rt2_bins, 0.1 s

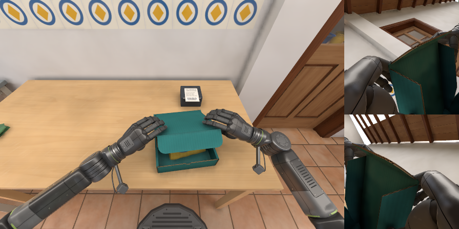R 399 -141 168, 52 77 -38, -14 51 85, 58, tips 14 9 124, 21 82 125, 4 82 125, -13 77 121, -27 79 109. L 372 48 168, 69 -62 -37, 1 52 -85, 57, tips 14 -8 124, 20 -80 125, 4 -79 125, -13 -75 122, -27 -77 110. Base. Head 0 46. Camera 93 -1 573, 66 0 -75, 0 -100 0

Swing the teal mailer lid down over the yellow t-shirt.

0 125 129 125 128 124 126 140 128 130 128 128 128 128 128 128 128 128 128 128 128 128 128 127 129 125 128 124 126 112 128 128 128 128 128 128 128 128 128 128 128 128 128 128 128 128 128 128 128 128
